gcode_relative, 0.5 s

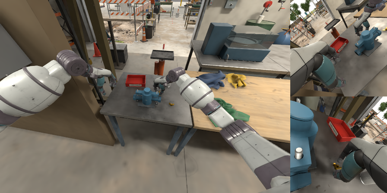R 822 -265 22, 0 0 -100, 89 46 0, 17, tips 22 32 153, 23 84 154, 9 54 90. L 738 105 194, 0 -1 -100, -80 59 -1, 61, tips 21 -17 153, 34 -99 154, 9 -99 154. Base. Head -12 45. Camera 205 -17 623, 69 -15 -71, -21 -98 0

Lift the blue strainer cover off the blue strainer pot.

T1 G91 G1 X-13.8 Y-2.3 Z44.7 A0.3 B-0.6 C-3.2 S19.7
T1 M100 (thumb) 0.0 -2.4 0.0
T1 M100 (index) 0.1 2.0 0.1
T1 M100 (middle) -1.0 -0.3 1.4
T2 G91 G1 X0.0 Y-89.7 Z-4.5 A0.0 B0.0 C0.0 S60.3
